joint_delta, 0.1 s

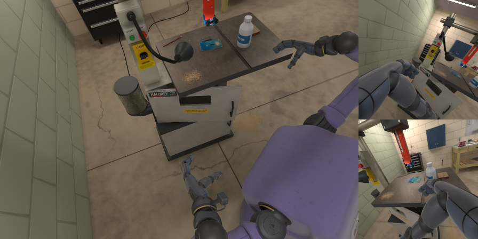R joints 58 121 31 116 120 -74 102, 469 -302 1096, 48 63 -60, 76 -65 -6, 83, tips 17 -17 101, 26 97 103, 7 97 103. L joints 124 63 -15 114 108 -96 97, 463 275 1097, 14 -88 -46, -98 -17 3, 83, tips 17 11 104, 26 -92 107, 7 -92 107. Torso joints 12. Camera 340 440 1707, 41 -35 -84, -77 -62 -11

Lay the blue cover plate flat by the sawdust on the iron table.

R425538483475453552501500t500500500i500498501m500499501
